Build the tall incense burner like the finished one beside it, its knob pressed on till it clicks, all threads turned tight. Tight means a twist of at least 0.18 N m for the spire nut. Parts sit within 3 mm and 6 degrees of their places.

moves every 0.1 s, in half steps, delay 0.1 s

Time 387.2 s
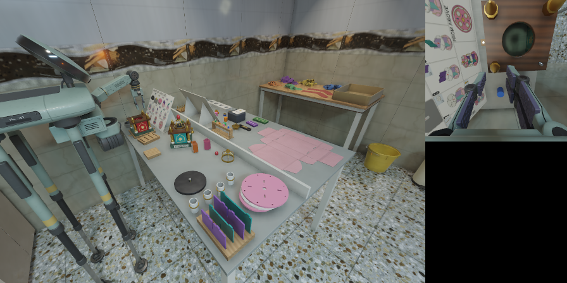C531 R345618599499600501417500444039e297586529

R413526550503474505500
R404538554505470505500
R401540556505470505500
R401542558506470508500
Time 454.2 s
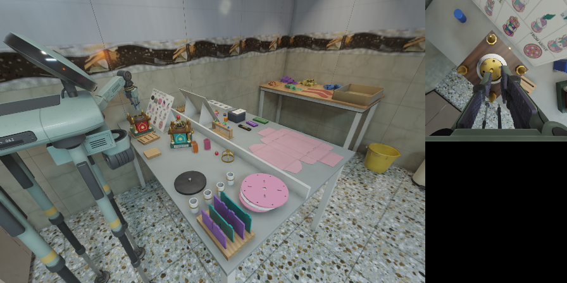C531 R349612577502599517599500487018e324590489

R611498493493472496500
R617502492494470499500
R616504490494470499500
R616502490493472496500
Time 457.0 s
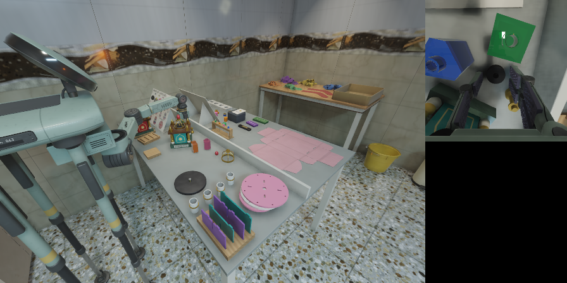C531 R437660571500600500580500560050e368607513

R500510498
R500506500
hold
hold
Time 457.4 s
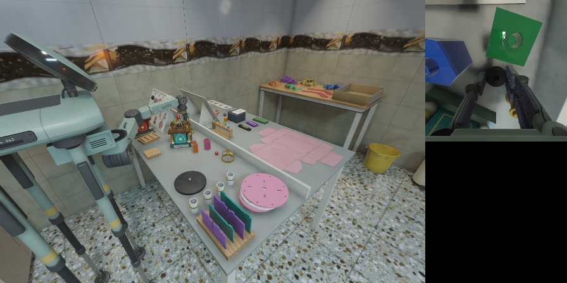C531 R437662571500600500580500560036e367609513

hold
R500448500e505480497
R498398500e512458495
R491380496
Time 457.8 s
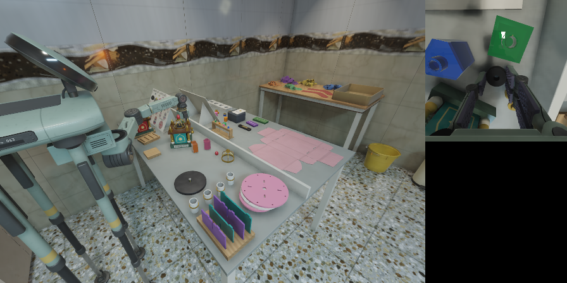C531 R437654571500600500580500560035e368607513

R479388493500500500500
R457398489502500500500
R435410481
R417418477502500500500
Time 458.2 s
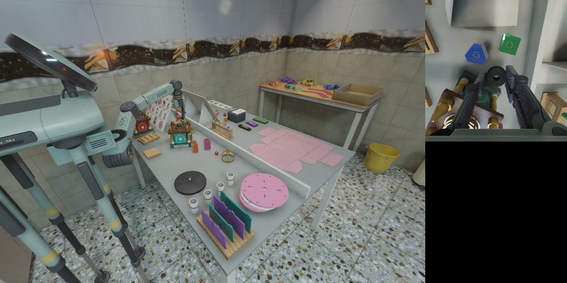C531 R430631569500600501580499560035e367596510

R410426479
R402442488
R393456498
R388476509
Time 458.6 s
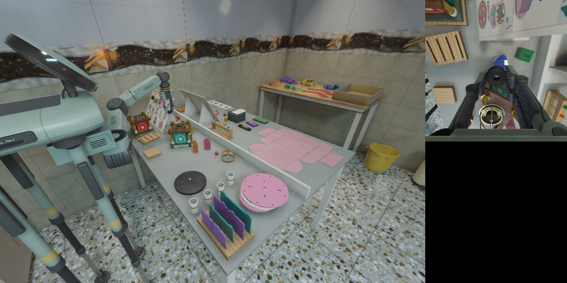C531 R409616565500600502580499560035e352588504

R384490518
R381498524
R380498525
R378498525
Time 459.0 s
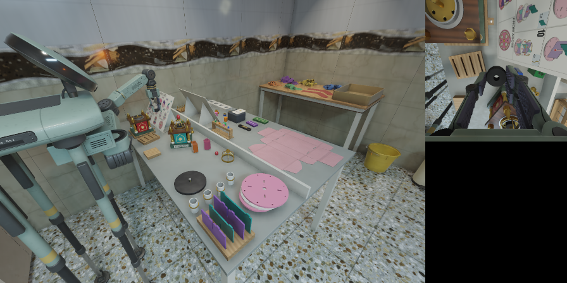C531 R384614570500600502580499560035e341587499

R381498524498500501500
R378498525
R387502523
R404516519
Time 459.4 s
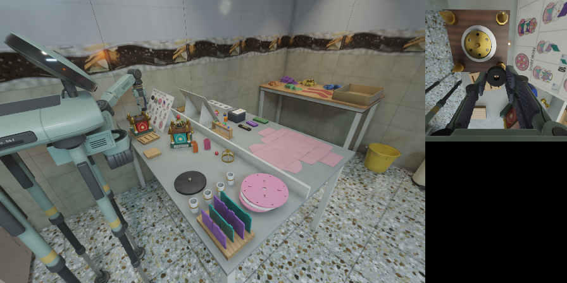C531 R358613575501600500580500560035e335587495

R426532516
R458540510
R484536504
R498520501
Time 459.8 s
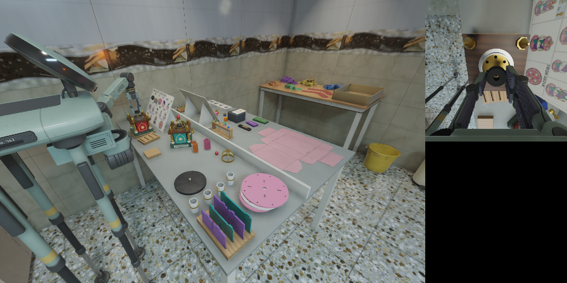C531 R345620578500600500580500560035e331590494

hold
R500500500
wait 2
R500504500
R500510500
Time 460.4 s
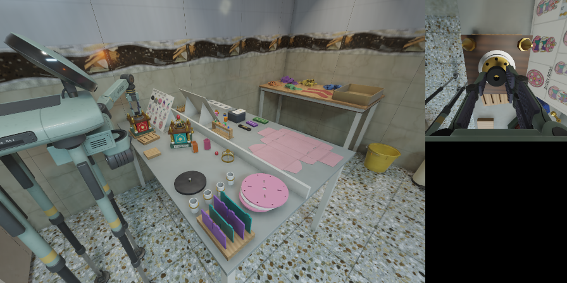C531 R345622578500600500580500560035e330592494

R500512500498500500500
R500512500
R500512500
R500512500
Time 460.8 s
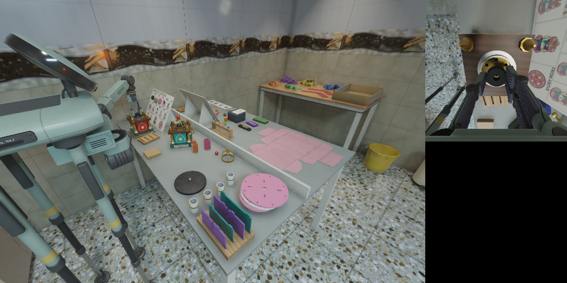C531 R345624578500600500580500560035e330593494

R500510500
R500510500
R500508500e497492495
R500506500e498490493
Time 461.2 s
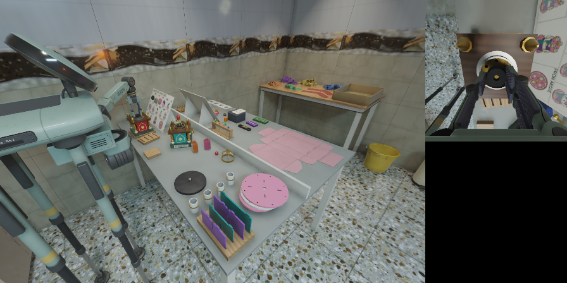C531 R345627578500600499580500560035e329594494

hold
hold
hold
R500500500500500500515
hold
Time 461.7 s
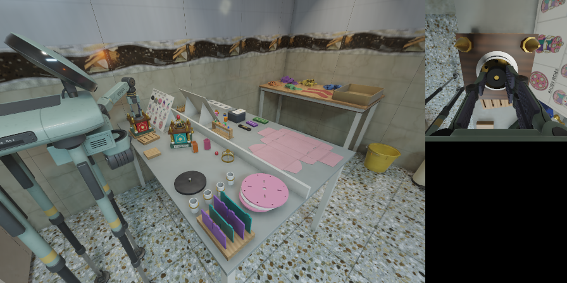C531 R345627578500600500580500560035e328593493

hold
hold
hold
hold
